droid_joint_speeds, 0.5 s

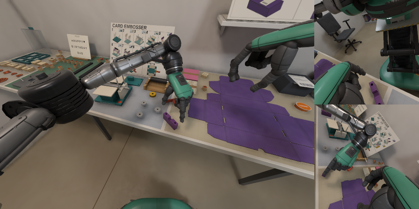R joints 115 82 -67 129 -80 80 -159, 429 -228 233, 0 0 -100, 87 49 0, 36, tips 15 21 124, 24 72 125, 6 72 125, -10 41 66, -21 39 60. L joints 98 4 -77 61 118 -105 -76, 461 -60 81, -13 17 -98, 81 58 -1, 63, tips 15 7 124, 15 -100 125, 6 -44 74, -10 -40 66, -21 -39 59. Torso joints 150. Base. Head 0 32. Camera 198 0 387, 69 0 -72, 0 -100 0

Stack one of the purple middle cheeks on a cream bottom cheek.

[0.00, 0.00, 0.00, 0.00, 0.00, 0.00, 0.00, 0.62, 0.000, 0.000, 0.000, 0.000, 0.000, 0.000, 0.000, 0.000, 0.000, 0.000, 0.000, 0.000, 0.000, 0.000, 0.000, -0.10, 0.04, -0.03, 0.06, -0.07, 0.06, -0.03, 0.34, 0.000, 0.000, 0.000, 0.000, 0.000, 0.000, 0.000, 0.000, 0.000, 0.000, 0.000, 0.000, 0.000, 0.000, 0.000, 0.000, 0.000, 0.000, 0.000, 0.00, 0.00]
